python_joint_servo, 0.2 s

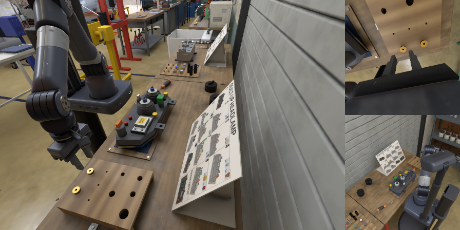R joints 65 44 76 0 60 -64, 278 -458 977, 0 1 -100, -2 -100 -1, 36. Torso joints 561. Base. Camera 649 -701 1417, -20 76 -63, 97 23 -3
arm.servo_j([1.127, 0.775, 1.330, 0.006, 1.040, -1.111])
arm.gripper.move(0.036)
torso.move(0.561)
base.move(0.000, 0.000, 0.000)

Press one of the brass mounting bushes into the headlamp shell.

arm.servo_j([1.127, 0.802, 1.343, 0.000, 0.991, -1.094])
